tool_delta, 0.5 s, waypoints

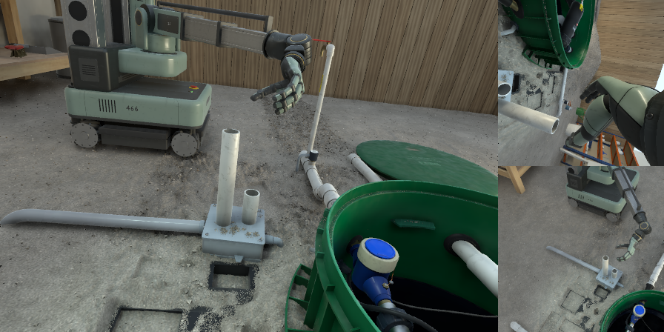R 59 141 691, -74 50 -45, 53 2 -85, 83, tips 15 -2 124, 21 96 126, 4 96 125, -12 96 122. Camera 530, 5 41 91, 99 -11 0

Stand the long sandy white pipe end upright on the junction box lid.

done
